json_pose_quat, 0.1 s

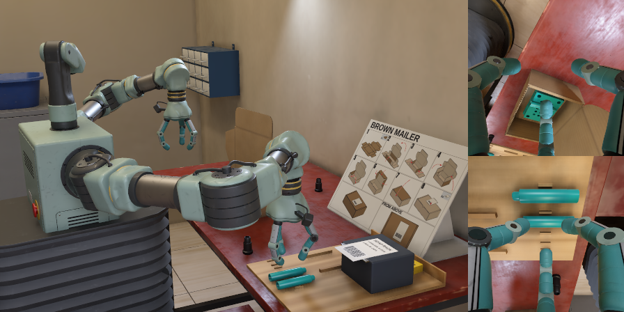R 409 -385 67, 0 0 -100, -81 59 0, 44, tips 0 -30 146, 25 15 147, -26 15 146. L 439 310 171, 0 0 -100, 55 83 0, 67, tips 0 41 144, 36 -20 144, -36 -20 144. Base. Camera -209 -1326 604, 44 86 -26, 88 -47 -3
{"right": {"position": [0.409, -0.385, 0.067], "rotation": [0.001, -0.452, 0.892, 0.000], "gripper": 0.044, "thumb": [0.000, -0.030, 0.146], "index": [0.025, 0.015, 0.147], "middle": [-0.026, 0.015, 0.146]}, "left": {"position": [0.439, 0.310, 0.171], "rotation": [0.001, 0.288, 0.958, 0.000], "gripper": 0.067, "thumb": [0.000, 0.041, 0.144], "index": [0.036, -0.020, 0.144], "middle": [-0.036, -0.020, 0.144]}, "base": [0.000, 0.000, 0.000]}

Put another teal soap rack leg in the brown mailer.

{"right": {"position": [0.409, -0.386, 0.041], "middle": [-0.025, 0.015, 0.146]}}
